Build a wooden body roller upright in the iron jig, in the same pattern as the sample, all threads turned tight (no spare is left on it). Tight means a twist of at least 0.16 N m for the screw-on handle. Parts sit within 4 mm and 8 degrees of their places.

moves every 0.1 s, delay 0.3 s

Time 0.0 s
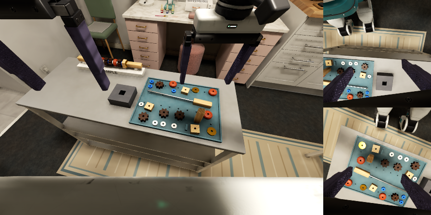C555 R532565320500600500400500499128e600508290 L452546295500600500400500498128e385491263

hold
B500500506
B500500521
R499500500 B500500539
B500500551
L499500499 B500500555
L499500499 B500500550
R500500500 L500500500 B500500537
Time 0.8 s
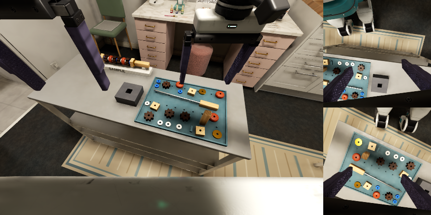C555 R531565320500600500400500499128e601508288 L452546295500600500400500498128e386491265

B500500518
R501500500
R502500500
L501500500
hold
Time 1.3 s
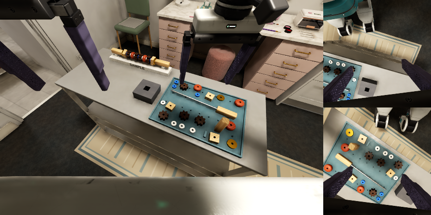C555 R531565320500600500400500499128e600508290 L452546295500600500400500498128e385492263

hold
hold
R504505502502507500460 L489500497500498500500
R509512504504514500460 L476500493500497500500
R513517505505520499460 L464500490500495500500
R515520506506525498500 L460500490500494500500
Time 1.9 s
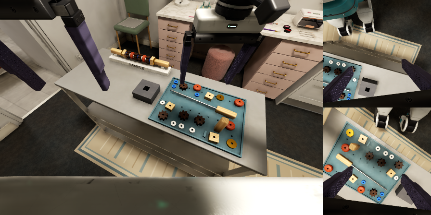C555 R532565320500600500400500499128e600508290 L452546295500600500400500498128e385491263

R517522507506527498460 L465500491500495501500
R518522507506527498460 L474500493500496501500
R519522507506527497460 L486500496
R519522506506527496460e501501499
R519522506505527495461
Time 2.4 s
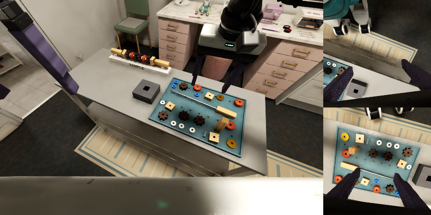C555 R539574323504600509407500537088e605511288 L435546290501600500401501490128e374501252

R519521506505527495500
R519521505504527494500
R519522505504527494500
R519522504503527494500
R520521504502527493500
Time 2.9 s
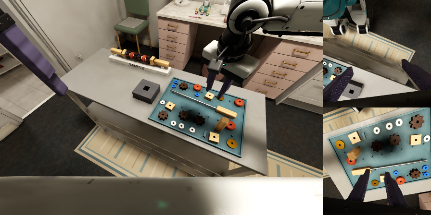C555 R549586327518597514437500578038e606513288 L432546289500600500401500488128e372503250

R519521503502527493500
R518521503502527493500
R518521502501527493500
R518522502499527493500e487511510
R518521502499526493500
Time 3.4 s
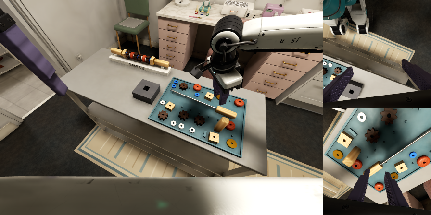C555 R559598329535594505484500599038e601518292 L432546289500600500401500488128e372503250

R516519502499525494500
R512516501499520495500
R509512500499514497500
R505506500500508498500
hold
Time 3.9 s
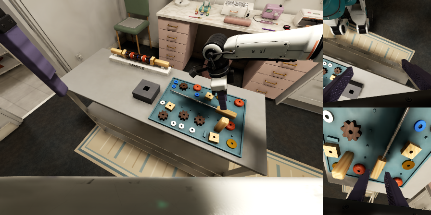C555 R569610331544588484534500594038e595525297 L432546289500600500401500488128e372503250

hold
hold
R500506501500500500500
R500513502500501500500
R500517501
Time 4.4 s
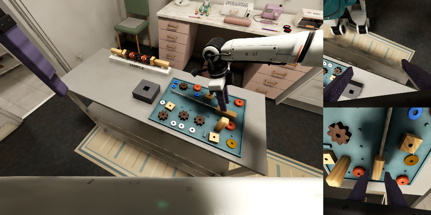C555 R571613331544587477547500588038e593528299 L432546289500600500401500488128e372503250

R501517500
R501517500
R500516500
R499509500
hold
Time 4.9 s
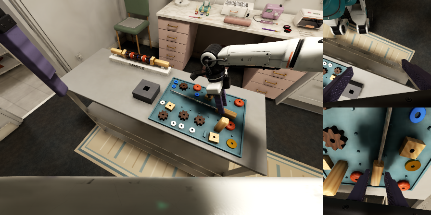C555 R572619331544586476548500588038e592531299 L432546289500600500401500488128e372503250

hold
R500500500500500501462
hold
hold
hold
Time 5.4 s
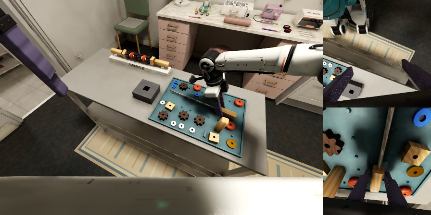C555 R571623331544587476548500588038e591534300 L432546289500600500401500488128e372503250

hold
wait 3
R500486500
R497472501
R484464506502500503500
R470465510504500507500
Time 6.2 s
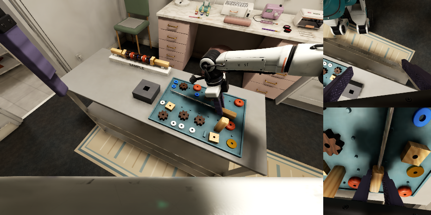C555 R572623331544587476548500588027e591534299 L432546289500600500401500488128e372503250

R457472514506499511500
R449481516508498514500
R445485518509498517500e493491502
R444485519510498519500
R443485519510499520500
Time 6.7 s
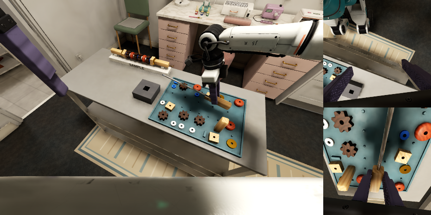C555 R557606336532593483547500588027e591526299 L432546289500600500401500488128e372503250

R443486519511499522500
R442487520512498524500
R442486520513498526500
R443486519514499527500
R445487518514499527500
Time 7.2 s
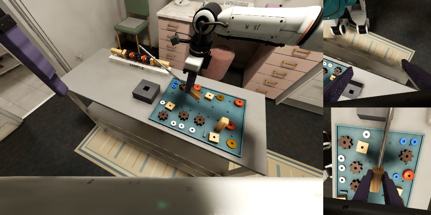C555 R526599345496600502544500590027e588524300 L432546289500600500401500488128e372503250

R448488518513499527500
R451488517513499528500e509523496
R454488515513498528500 Le501497498
R458490514513498526500
R466500511510499522500
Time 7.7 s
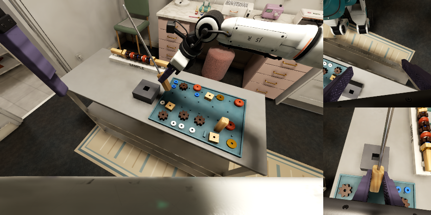C555 R493591356445580525542500591027e594534298 L432546289500600500401500488128e372503250

R476512508507500516500
R487518505505500510500
R495520502
R498513500
hold
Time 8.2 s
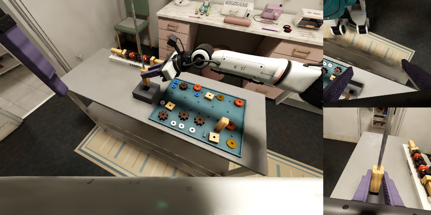C555 R477592360422552534540500592027e593547297 L432546289500600500401500488128e372503249

hold
hold
R501502501500501501500
R501504501
R501506501501501501500
R501506501
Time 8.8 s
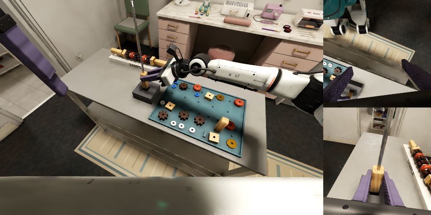C555 R476596361421551534540500592027e592552296 L432546289500600500401500488128e372503250

R501506500
R500506500
R500506500
R500506500
R500503500
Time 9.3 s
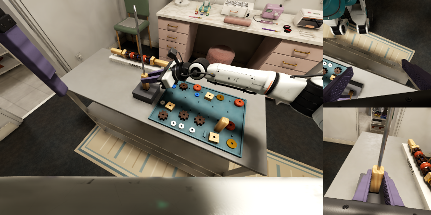C555 R477599361421549536541500591027e592554296 L432546289500600500401500488128e372503250

hold
hold
R500506500
R500513500
R500516500
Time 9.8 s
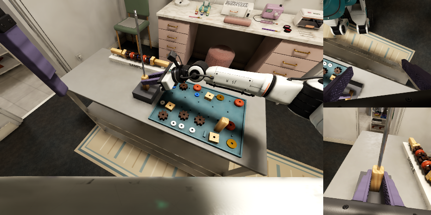C555 R477602361421549536541500591027e592556296 L432546289500600500401500488128e372503250

R500514500
R500510500
R500508500500500500513
hold
hold
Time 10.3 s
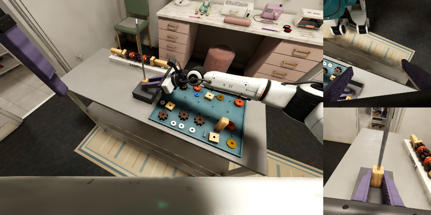C555 R477608361421549536541500591027e591559295 L432546289500600500401500488128e372503250

hold
hold
hold
R511499494
R523498489500500500508
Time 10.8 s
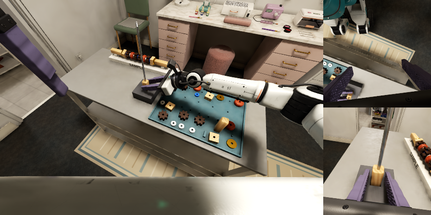C555 R477610361421549536541500591040e590560295 L432546289500600500401500488128e372503250

R533498486500499500500
R537498486499498500500
R543501490498497498500
R547502494498494496500
R550504496498492495500
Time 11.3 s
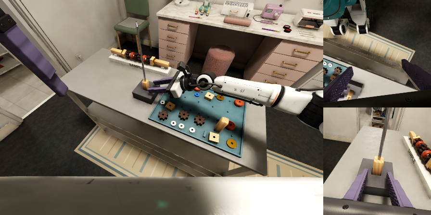C555 R488609357420549535540500592048e598560291 L432546289500600500401500488128e372503250

R551504498498492495500
R551504499498492495500
R551505499498492494500
R551505499498492494500
R551504499499492494500
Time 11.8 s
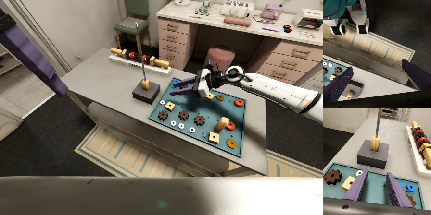C555 R514610355421557524530500596048e612560280 L432546289500600500401500488128e372503250

R551504499499492494500
R552505499499493494500
R552505499499493494500
R552505499499492494500
R550504499499492494500
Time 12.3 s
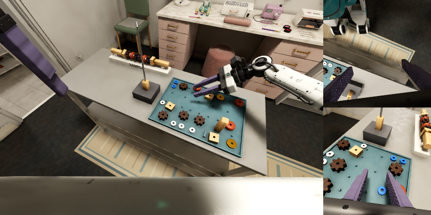C555 R542613354425565512515499599048e617557276 L432546289500600500401500488128e372503250

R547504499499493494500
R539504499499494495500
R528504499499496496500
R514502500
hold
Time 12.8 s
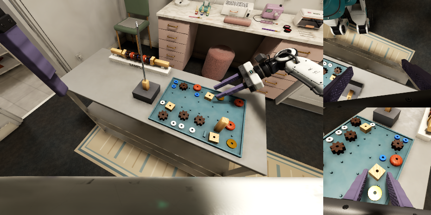C555 R569615354431572501501500600048e616554279 L432546289500600500401500488128e372503250

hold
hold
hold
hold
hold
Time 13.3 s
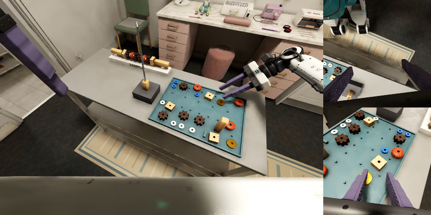C555 R574616354433574499499500600048e614553281 L432546289500600500401500488128e372503250

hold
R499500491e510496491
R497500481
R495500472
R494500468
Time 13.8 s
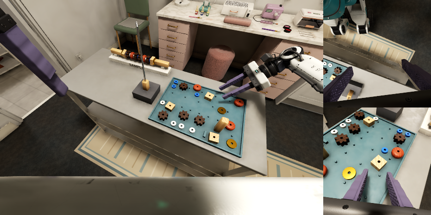C555 R574616354433574499499500600048e614553281 L432546289500600500401500488128e372503250

R494499472
R496499479
R498500489
hold
R499500500500499500500
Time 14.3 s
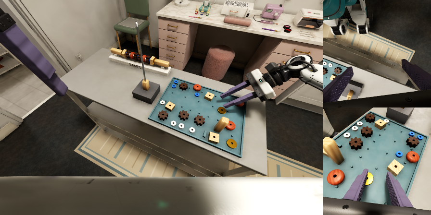C555 R572615339433574499499500600048e625551267 L432546289500600500401500488128e372502250

hold
R500500499
R499500492
R497499486
R498499489
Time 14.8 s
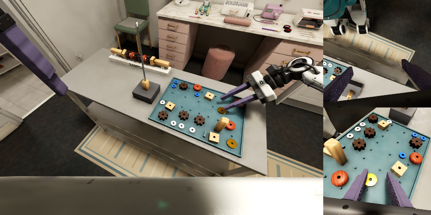C555 R572615337433574499498500600048e627550265 L432546289500600500401500488128e372502250

hold
hold
hold
R499504501
R499508501
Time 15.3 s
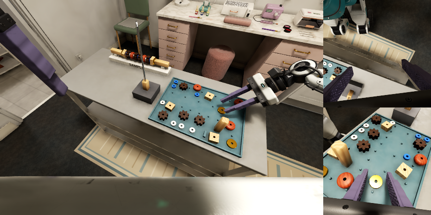C555 R571615333433574499498500600048e629549261 L432546289500600500401500488128e372502250

R500512501
R500513501
R500514500
R500513499
hold
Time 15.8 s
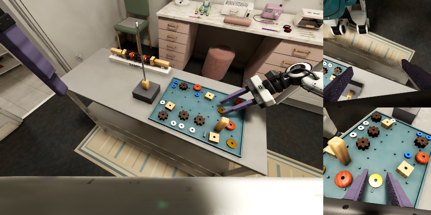C555 R571620334433574499498500600048e628551263 L432546289500600500401500488128e372502250

R500502500
hold
R500500500500500500460
R500500500500500500460
R500500500500500500460
R500500501500500500461
hold
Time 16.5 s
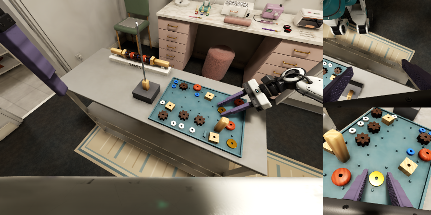C555 R571623333433574499498500600048e627552263 L432546289500600500401500488128e372502250

R500500500
hold
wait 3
R500486500
R498471501
R488461504500502500500
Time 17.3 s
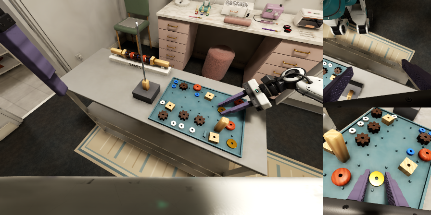C555 R571623333433574499498500600038e627552263 L432546289500600500401500488128e372502250

R476458507500503500500
R468458510500504500500
R464459511500504501500
R462460511500505501500e495490513
R462461512500505500500e493488516
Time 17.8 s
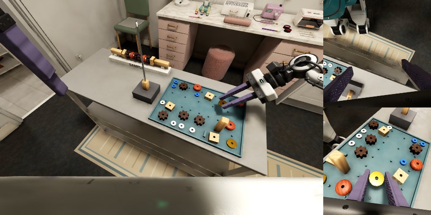C555 R565608335434575501501500600038e629548262 L432546289500600500401500488128e372502250

R463461511500504500500
R463461512500504501500
R462461512500505501500
R462461511501505501500
R462461511501505501500
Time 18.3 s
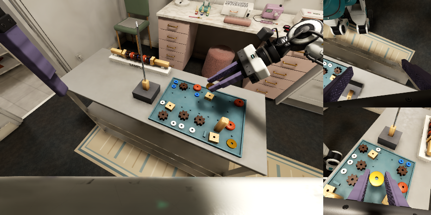C555 R543585341434575506510500600038e623542273 L432546289500600500401500488128e372502250

R463461511500505500500
R463461512500505500500
R463462512501505500500
R463462511501505501500
R462461511500505501500e470474521
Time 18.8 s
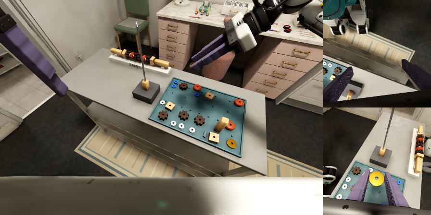C555 R525566347434574512518500598038e615536283 L432546289500600500401500488128e372502250

R462461512500504500500
R463462512501505500500
R463467511501505501500
R463474511501504501500
R468488509
